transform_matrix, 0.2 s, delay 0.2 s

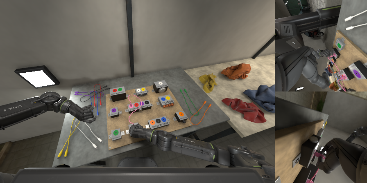R 332 27 48, 83 40 -39, -42 91 4, 1, tips 14 30 90, 15 48 92, 5 38 53, -9 36 47, -18 35 42. L 361 232 161, 45 -74 -50, 85 52 0, 32, tips 13 -9 91, 13 -70 92, 5 -37 62, -8 -33 56, -18 -33 50. Base. Head 0 50. Camera 129 1 619, 64 0 -77, 0 -100 0
right matrix: -0.372 -0.418 0.829 0.332 -0.133 0.908 0.398 0.027 -0.919 0.038 -0.393 0.048; gripper: 0.001; thumb: 0.014 0.030 0.090; index: 0.015 0.048 0.092; middle: 0.005 0.038 0.053; ring: -0.009 0.036 0.047; little: -0.018 0.035 0.042
left matrix: -0.266 0.852 0.451 0.361 0.429 0.523 -0.736 0.232 -0.863 -0.002 -0.505 0.161; gripper: 0.032; thumb: 0.013 -0.009 0.091; index: 0.013 -0.070 0.092; middle: 0.005 -0.037 0.062; ring: -0.008 -0.033 0.056; little: -0.018 -0.033 0.050
base: 0.000 0.000 0.000
head: 0.001 0.873

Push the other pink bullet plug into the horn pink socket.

right matrix: -0.374 -0.417 0.828 0.332 -0.135 0.908 0.396 0.025 -0.918 0.037 -0.396 0.039; gripper: 0.000; thumb: 0.019 0.055 0.072; index: 0.021 0.024 0.070; ring: -0.009 0.036 0.046; little: -0.018 0.034 0.043
left gripper: 0.031; index: 0.013 -0.070 0.091; middle: 0.005 -0.037 0.061
head: -0.002 0.874
